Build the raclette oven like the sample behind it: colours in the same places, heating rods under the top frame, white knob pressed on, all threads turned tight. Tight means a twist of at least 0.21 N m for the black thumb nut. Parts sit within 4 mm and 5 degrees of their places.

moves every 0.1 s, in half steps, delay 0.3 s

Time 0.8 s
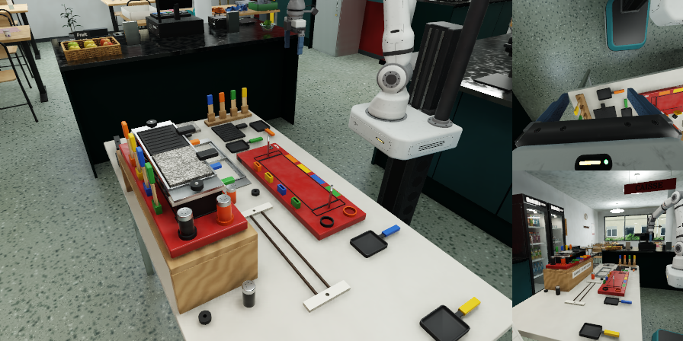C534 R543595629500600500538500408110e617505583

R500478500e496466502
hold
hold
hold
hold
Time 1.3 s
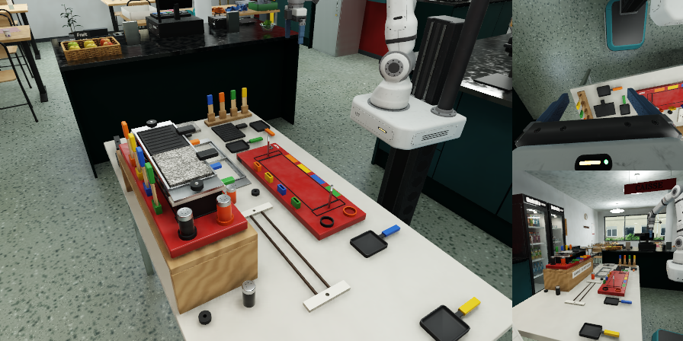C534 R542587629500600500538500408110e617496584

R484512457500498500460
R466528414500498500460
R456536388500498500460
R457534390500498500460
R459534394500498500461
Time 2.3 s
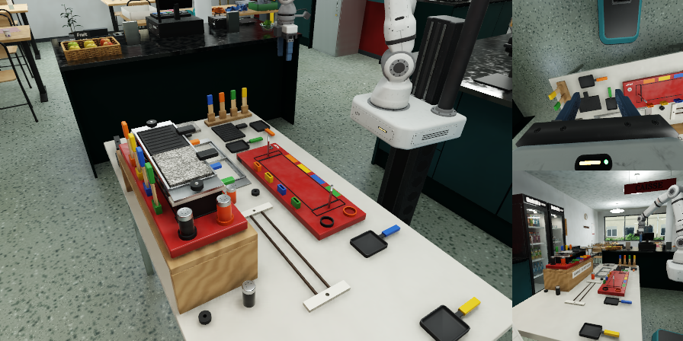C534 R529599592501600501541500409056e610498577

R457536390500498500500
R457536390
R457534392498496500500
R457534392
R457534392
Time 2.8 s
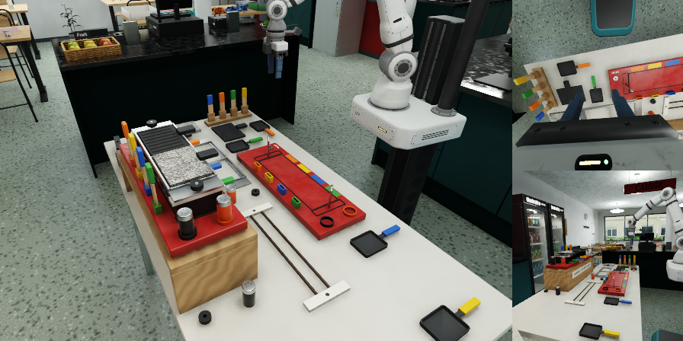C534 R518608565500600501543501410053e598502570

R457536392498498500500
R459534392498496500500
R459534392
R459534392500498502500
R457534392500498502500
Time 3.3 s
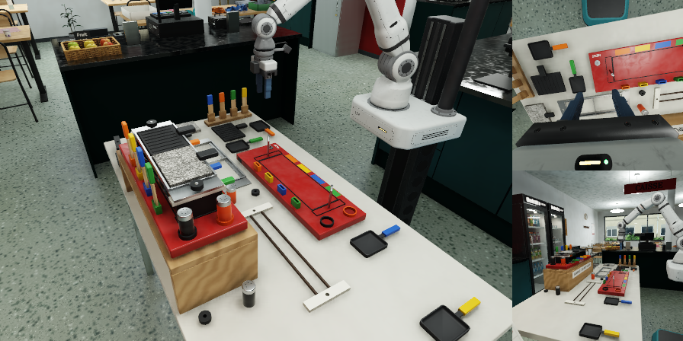C534 R507617537501600500545500411053e584510558

R457534392498496500500
R457534392498496500500
R459534392
R459534392500498502500
R459534392
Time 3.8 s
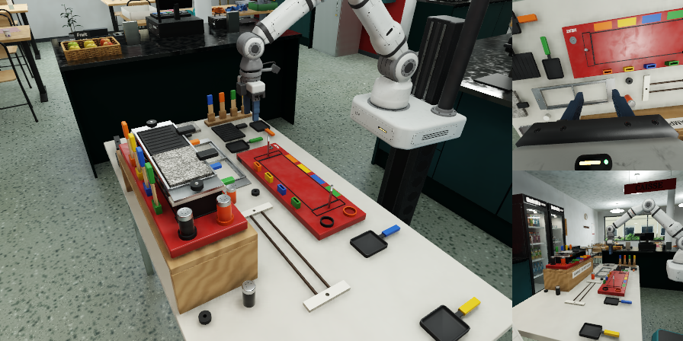C534 R496626509501600500548500412053e571524543

R459536394498496500500
R459540396
R461550404
R473576433
R486598465498498502500
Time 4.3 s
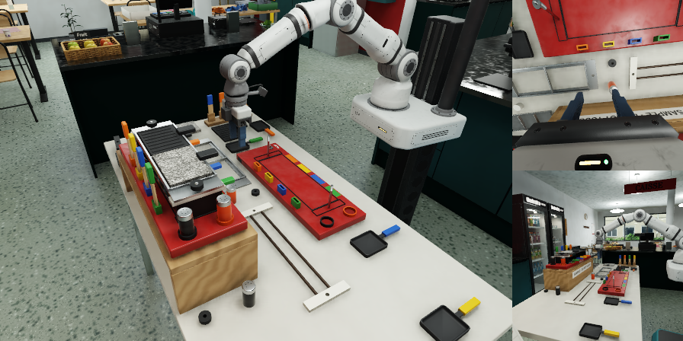C534 R486635481501600500550500413053e561546527

R494600490
R498582498
R500548500
R502518500500500500500
hold
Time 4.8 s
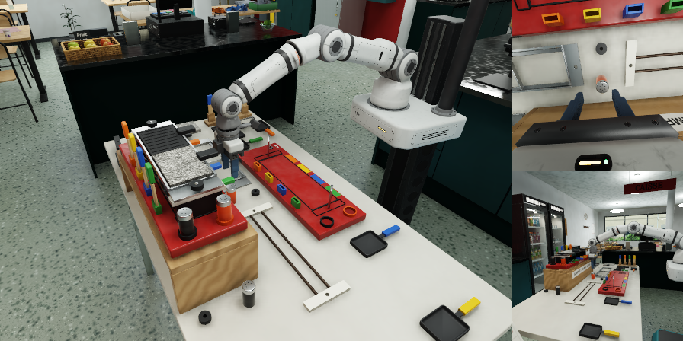C534 R482657472500600500550500414053e555566520

hold
hold
hold
hold
hold
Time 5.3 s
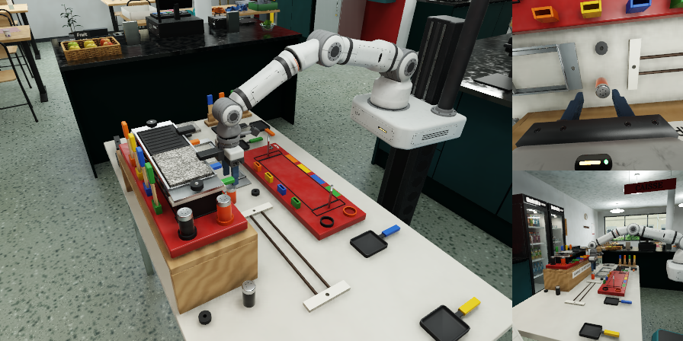C534 R482659472500600500550500414053e555567520

R499524488
R501548478
R501560482
R500548492
R500534502
R500524500
R500514500
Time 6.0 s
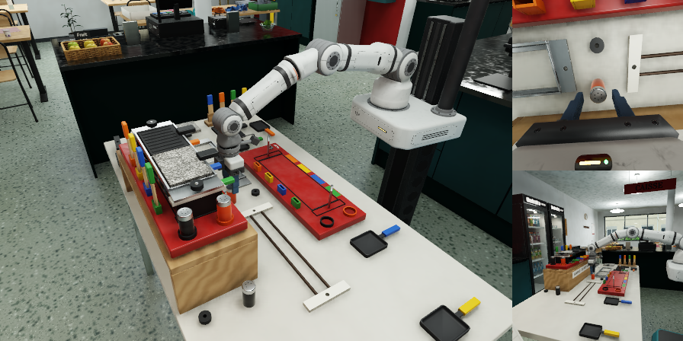C534 R482668468500600500550500414053e554576517

hold
hold
R500498500500500500460
R500500500500500500460
R500500500500500500460
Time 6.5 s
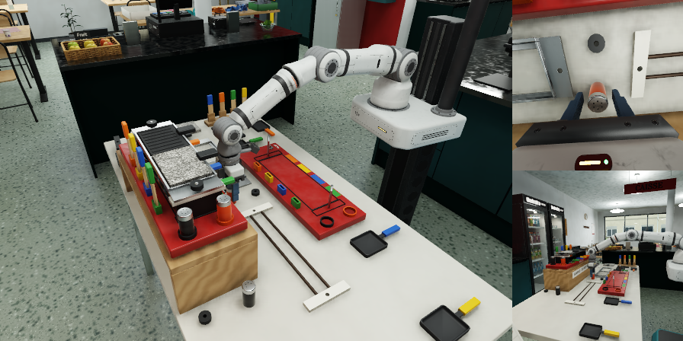C534 R482672468500600500550500414053e553579517

R500500502500500500460
R500498500500500500464
hold
hold
hold
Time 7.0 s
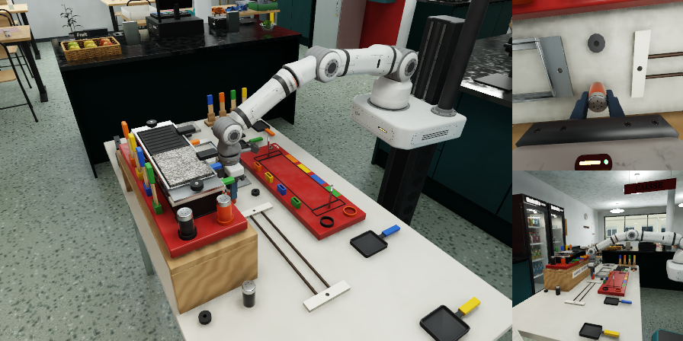C534 R482672468500600500550500414031e553579517

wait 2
R500488502
R502470502
R500432500
R502398500
R500378500
R504378500
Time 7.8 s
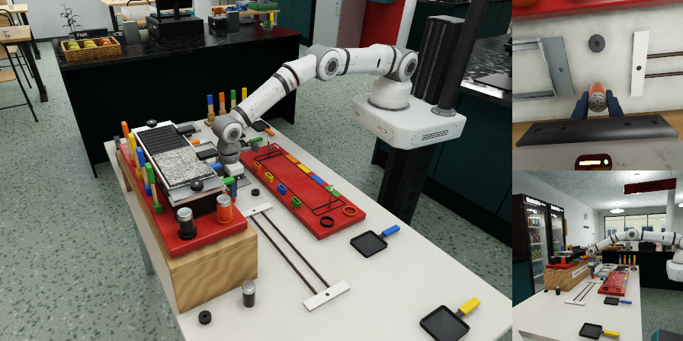C534 R482669469500600500550500414031e554574518

R516386497
R538400492502498500500
R571434484502494500500
R601470477500492500500
R617490472500490500500
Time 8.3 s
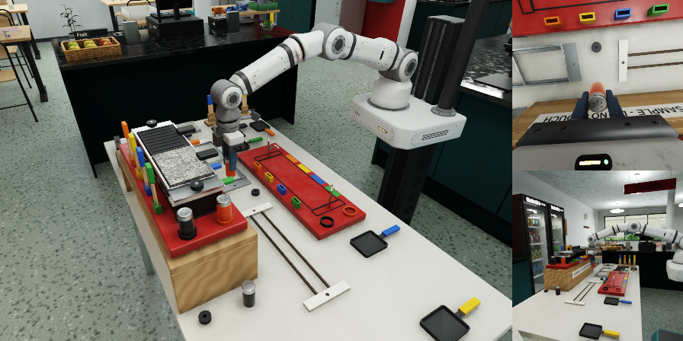C534 R484639468500600500550500414031e560556520

R621492472500490498500
R619492474500490498500
R617494474500490498500
R617494474500490500500
R619494472500490500500
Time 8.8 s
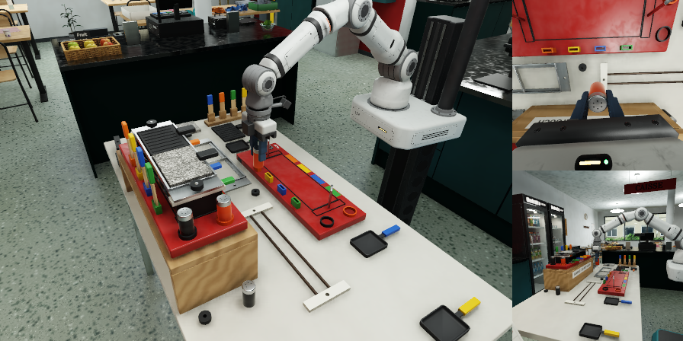C534 R511633462500600500557500418031e576534518

R619494472500492500500
R619494472500492498500
R617496474500490498500
R615504474500490498500
R603532477500492500500
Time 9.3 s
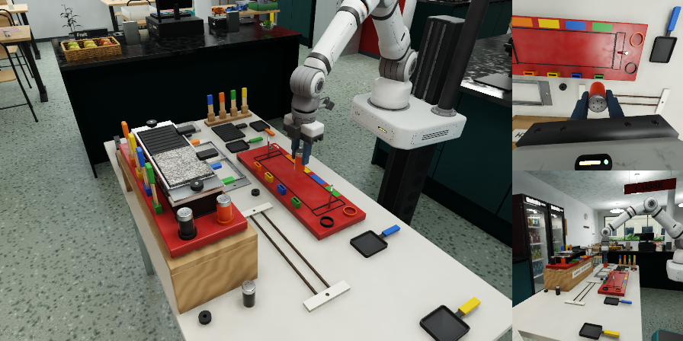C534 R541631455499600500563501423031e592523517

R587566480500494500500
R571592484500494500500
R557600487500494498500
R538594492
R520578495
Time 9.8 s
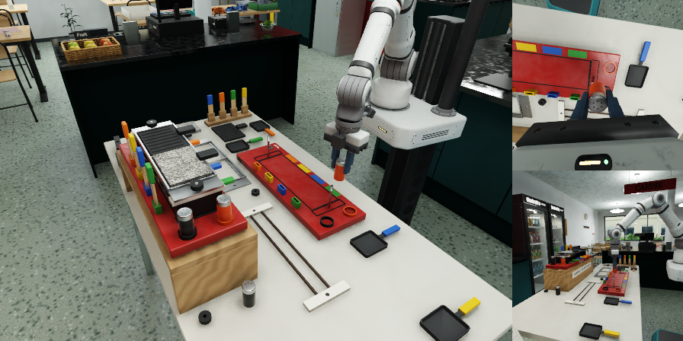C534 R567640450499600500569501428031e602522511

R508546498
R502516500
hold
hold
hold
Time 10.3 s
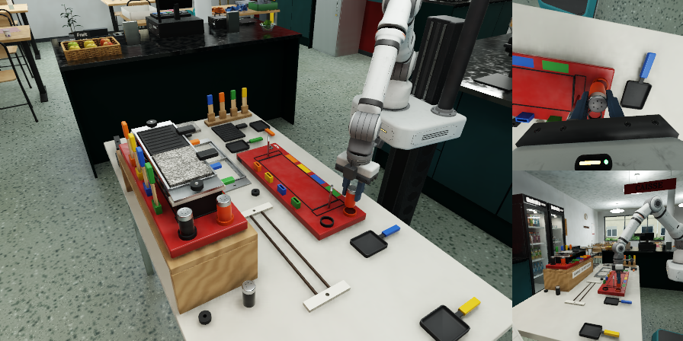C534 R574659448500600500570500429031e601530503

hold
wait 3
R502500498
R502504494500498502500
R504506492
R504508492500498500500
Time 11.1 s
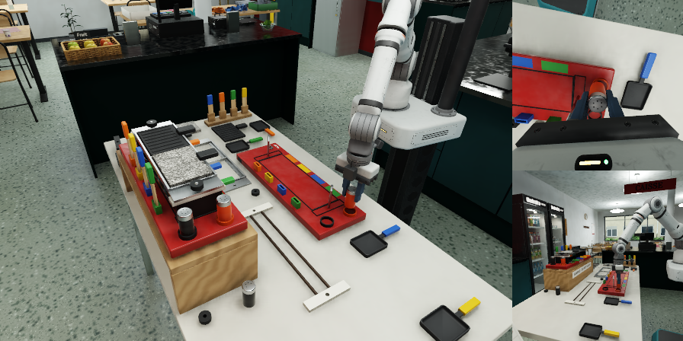C534 R574659448500600500570500429031e601530503

R502508494
R500510498
R500512500
R500512500
R500510500
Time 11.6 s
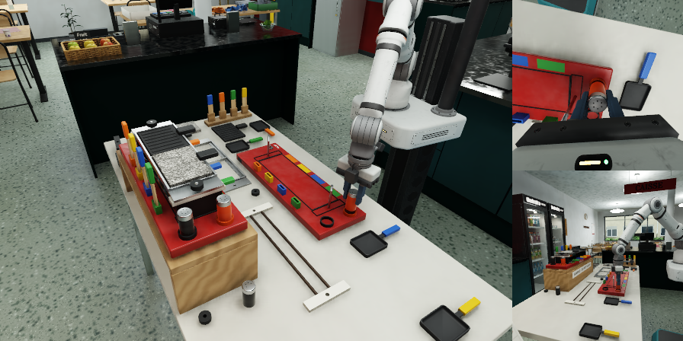C534 R575661446500600500571500430031e601532501

R500510500
R500510500
R500512500
R500508500
hold
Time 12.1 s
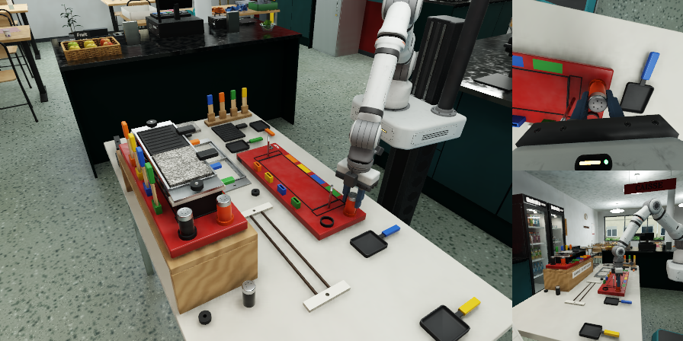C534 R575664447500600500571500430031e601534500

hold
R500502500500500500512
hold
hold
hold
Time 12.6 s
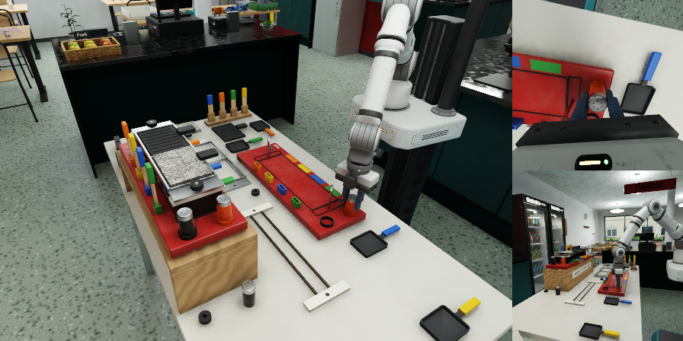C534 R575665446500600500571500430031e600534500

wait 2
R500486500
R500468500
R502432500
R498406498500498500500
R477412481500490500500
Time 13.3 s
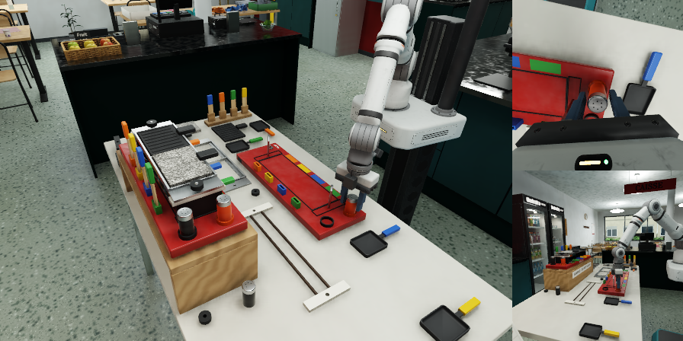C534 R575663446500600500571500430043e601533501

R450442464500482500500
R429488447502474500500
R427520444502472500500
R452524462500482500500
R481510485
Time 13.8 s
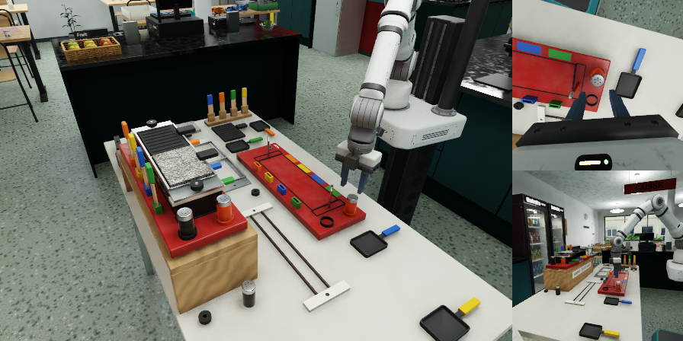C534 R568646441500600500577500436043e600529504

hold
hold
hold
B501500495
R500498502500498500500 B504500487
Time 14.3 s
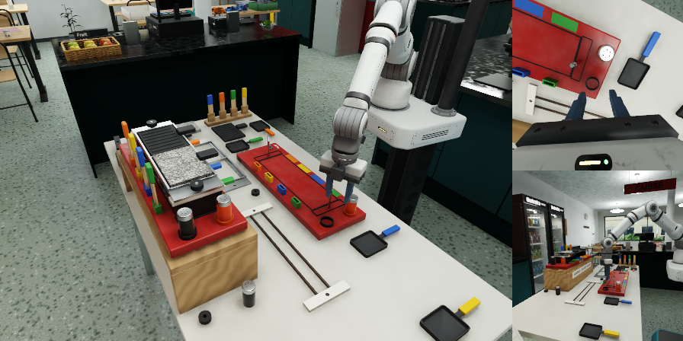C534 R560649435500600500584500445043e596536501

R500500500 B507500476
R496502500500500500500 B509500462
B511499450
B513498438
R498500502 B515497428
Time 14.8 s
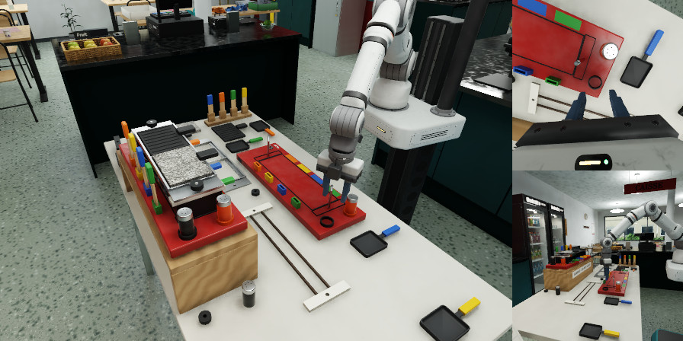C534 R555649436500600500583500444043e591536502

B517496418
R498500502 B520495409
B522493404
B523492398
B523490399
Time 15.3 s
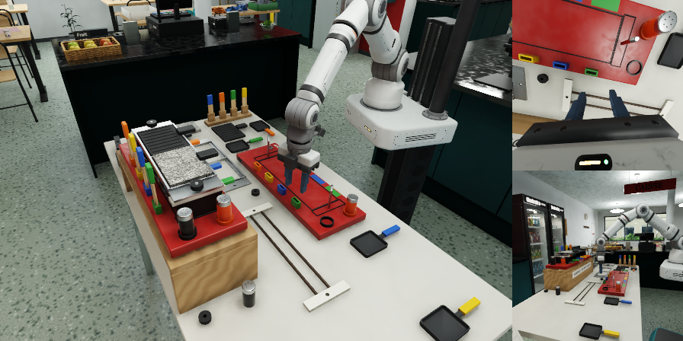C534 R524649452499600500571500430043e570536511

R500500502 B524488403
B525484405
B526481408
B525479407
B524477408
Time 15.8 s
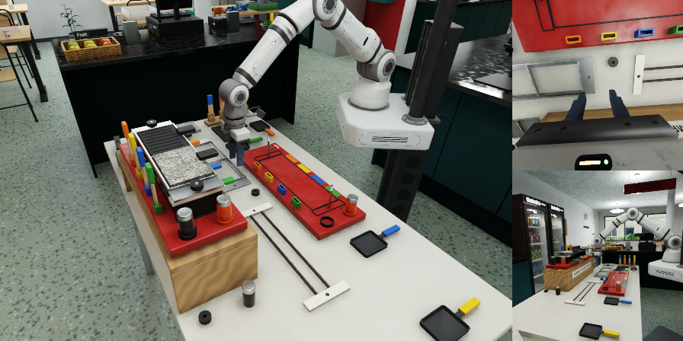C534 R479649492500600500546500411043e540536534

B524473416
B522471420
B520469425
R502498498 B520465436
B517464444
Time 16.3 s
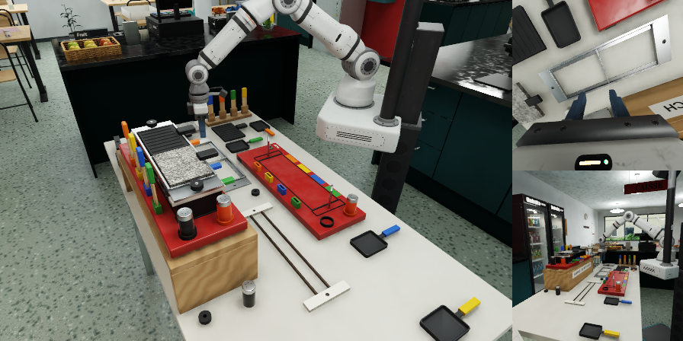C534 R447649542500600500517500401043e519536563

R500500498 B513462452
B510460464
R502500498 B507458476
R502498498 B504456485
B502455496
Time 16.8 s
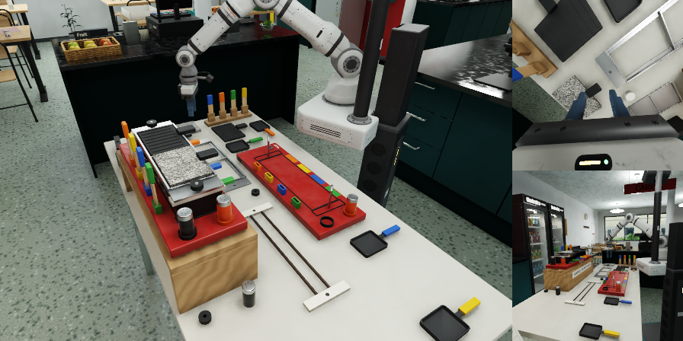C534 R434649584500600500494500400043e508536586

R500498496 B500454507
B504454518
B512455530
R498502502 B521456549
R496504500 B528457571
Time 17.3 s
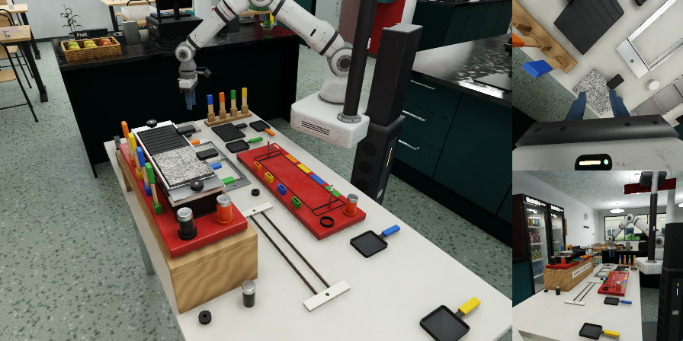C534 R431649595500600500488500401043e506535592

B535459590
R502498494 B540463603
R498502498 B542466612
R500502498500498500500 B544468618
R502498498 B543472617
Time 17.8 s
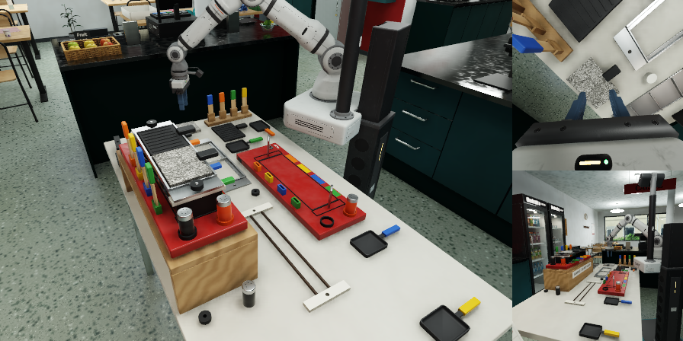C534 R420649590499600500496500400043e493535592

B540475612
B534477604
B527480588
R500498502 B518482570
B508483555
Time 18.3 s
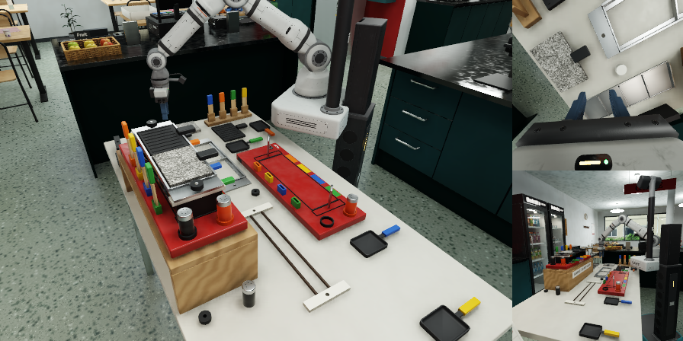C534 R408649564500600500519500402043e480535583

R502498500
R504498500500502500500
R496502504
R494504506
hold
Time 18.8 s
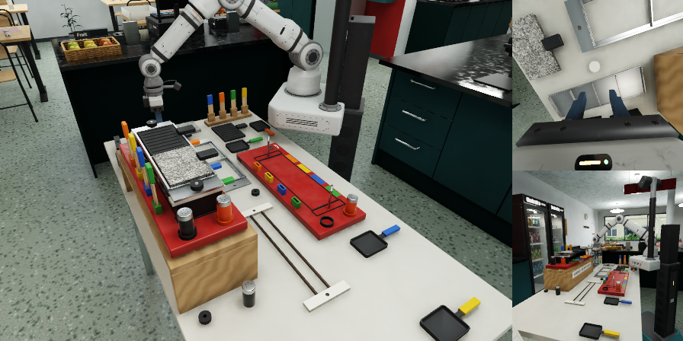C534 R410649547499600500532501405043e479535576

R504496500
hold
R498500500
hold
hold
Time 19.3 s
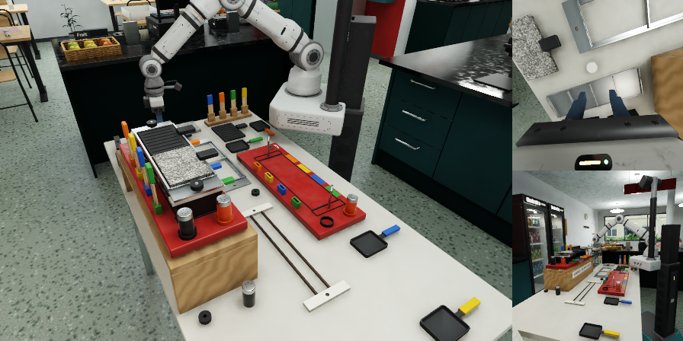C534 R409649547500600500532500405043e479536576

B500500500
hold
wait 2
R468532502500488500482
R434566505500476500500
R414588506500470500500
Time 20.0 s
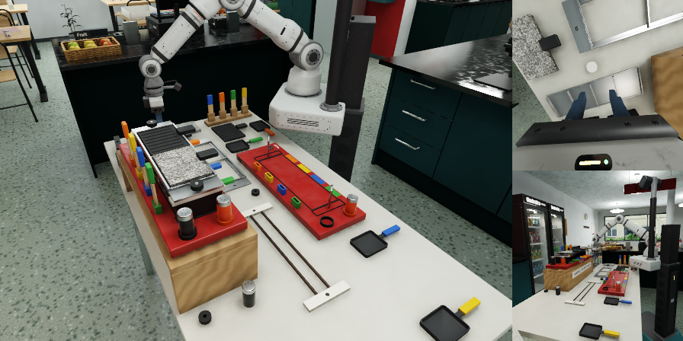C534 R409649547500600500532500405043e478536576

R420580504500470500500
R452548502500480502500
hold
R498498500
hold
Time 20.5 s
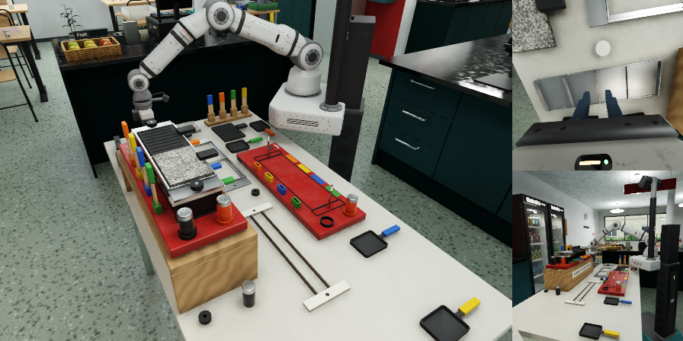C534 R393665548501600500551500414025e466558575

R500500500
hold
hold
hold
hold
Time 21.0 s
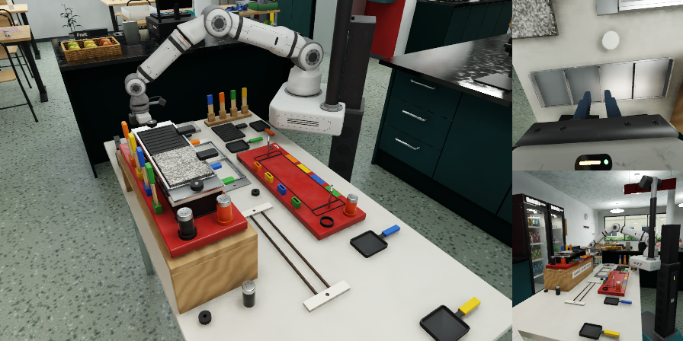C534 R392666548500600500552500415025e466558575

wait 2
R504532494500498498500
R506562490500496498500
R506566490
R502540496
R502520500
R500514500
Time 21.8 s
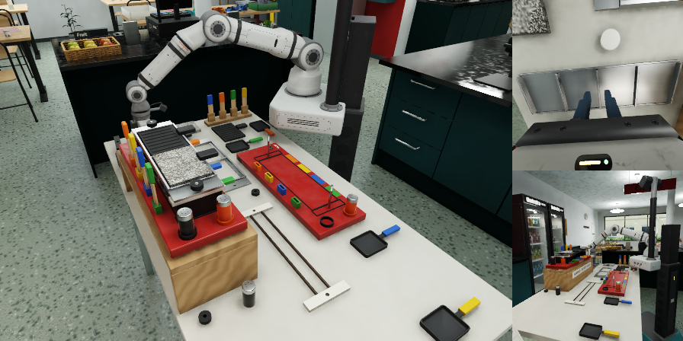C534 R393675546501600500553500415025e464564574

hold
hold
hold
R500498502500500500475
hold
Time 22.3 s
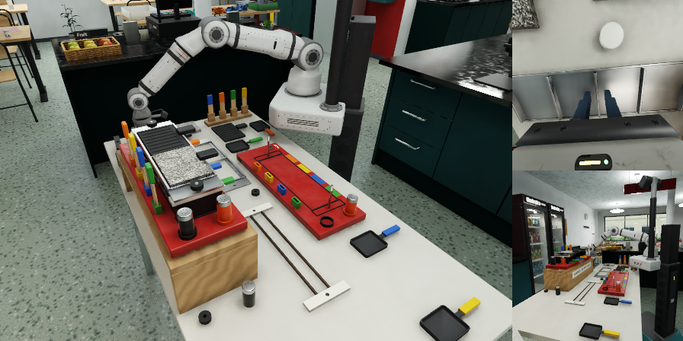C534 R393679546501600500553500415025e463566573

hold
hold
hold
hold
hold
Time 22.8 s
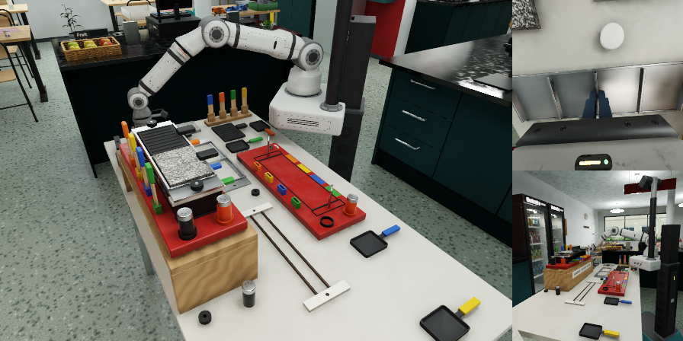C534 R393679546501600500553500415004e463566573

hold
R500488498
R500470498
R500430500
R502394502
R502374500
R506374500
R514380497500500500500
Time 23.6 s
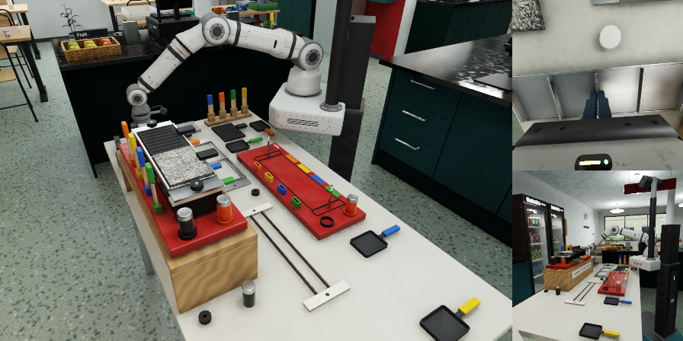C534 R393670546500600500553500415003e466558574

R522380497
R530380497
R534380496
R534382496
R536384494
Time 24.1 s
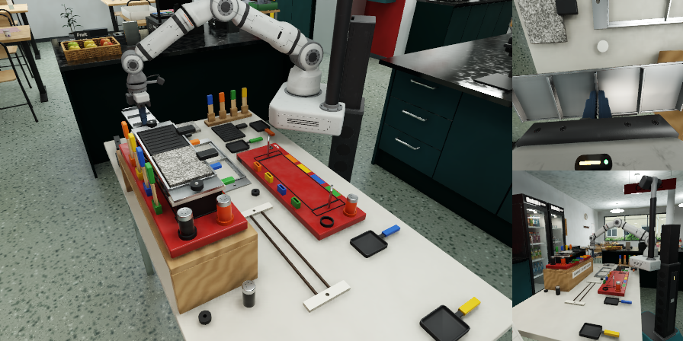C534 R396639546500600500553500415003e476539577

R552400491
R572424488
R593466485
R609502481
R615522476
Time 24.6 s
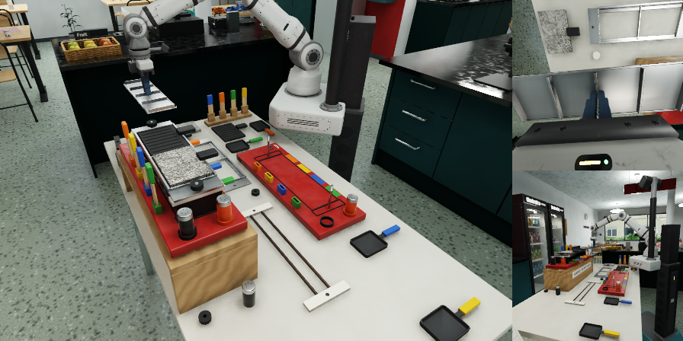C534 R407611544500600500553500415003e490522580

R617524472
R615522472500502498500
R615524470
R613524468
R614524464
